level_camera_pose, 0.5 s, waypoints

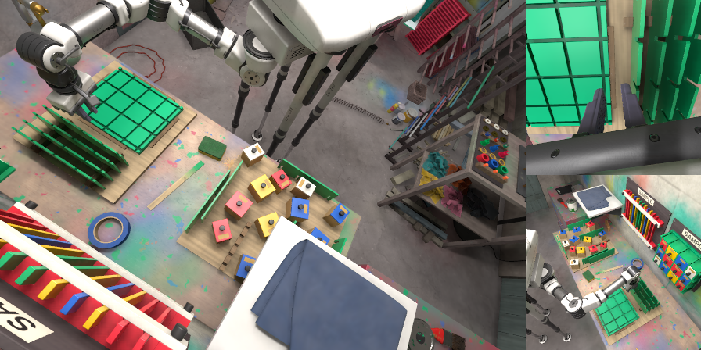R -375 707 433, 1 100 0, -33 0 -94, 22. Base. Camera 1753, 21 91 36, 97 -22 0
R406677358501600500467500406022 B500500500

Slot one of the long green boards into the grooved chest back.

R391684356500600500449500414022
